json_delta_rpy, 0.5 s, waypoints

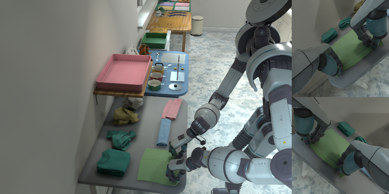R 442 225 762, 3 0 -100, 98 18 3, 0, tips 21 45 154, 30 62 155, 5 61 154. L 441 384 761, 3 1 -100, -99 17 -3, 0, tips 20 -50 154, 26 -68 154, 5 -65 154. Base. Camera 456 1285 1892, 13 -82 -56, -99 -15 -1

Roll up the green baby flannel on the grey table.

{"right": {"position": {"x": 1.9, "y": -1.0, "z": 7.2}, "rotation": {"roll": -0.2, "pitch": 3.5, "yaw": 0.0}, "thumb": {"thumb_x": 4.0, "thumb_y": 34.4, "thumb_z": -14.8}, "index": {"index_x": -2.0, "index_y": -23.5, "index_z": -10.5}, "middle": {"middle_x": 1.4, "middle_y": -9.5, "middle_z": -5.3}}, "left": {"position": {"x": 1.3, "y": 1.9, "z": 6.2}, "rotation": {"roll": -0.1, "pitch": 3.4, "yaw": 0.3}, "thumb": {"thumb_x": 5.6, "thumb_y": -34.3, "thumb_z": -15.2}, "index": {"index_x": 2.1, "index_y": 20.3, "index_z": -8.6}, "middle": {"middle_x": 1.4, "middle_y": 10.9, "middle_z": -5.4}}, "base": {"forward": -0.1, "left": 0.0, "turn_left": 0.0}}
